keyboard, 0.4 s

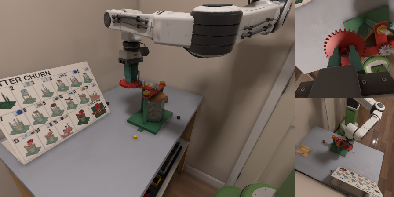R -59 228 613, 0 100 0, 65 0 76, 23. Base. Camera 472, 3 46 89, 100 -6 0

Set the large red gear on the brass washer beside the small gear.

> d30 r7 w47 q31 x23
